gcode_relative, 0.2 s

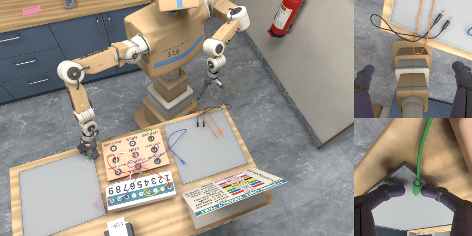R 177 -721 10, 18 -38 -91, 90 43 0, 23, tips 0 -20 130, 0 19 130. L 347 -18 188, 0 0 -100, 0 -100 0, 126, tips 0 75 146, 0 -74 147. Base. Camera 806 -690 1310, -34 33 -88, 65 76 3

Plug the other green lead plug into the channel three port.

T1 G91 G1 X-3.2 Y-1.0 Z-2.6 A0.1 B0.1 C0.0 S22.6
T2 G91 G1 X0.0 Y0.6 Z0.0
